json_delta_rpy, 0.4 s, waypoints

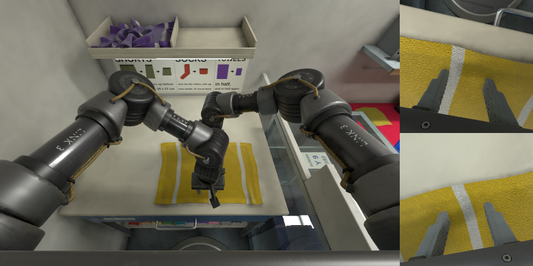R 573 -45 179, 23 -1 -97, -2 -100 0, 48. L 354 -27 177, -1 0 -100, 2 100 0, 48. Base. Head 0 52. Camera 126 0 831, 62 0 -78, 0 -100 0

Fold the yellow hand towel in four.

{"right": {"position": {"x": 6.2, "y": 9.5, "z": -4.8}, "rotation": {"roll": 0.1, "pitch": -0.2, "yaw": 0.0}}, "left": {"position": {"x": 0.2, "y": -9.8, "z": -5.7}, "rotation": {"roll": -0.2, "pitch": -0.1, "yaw": 0.0}}, "head": {"pan": 0.0, "tilt": -0.1}}
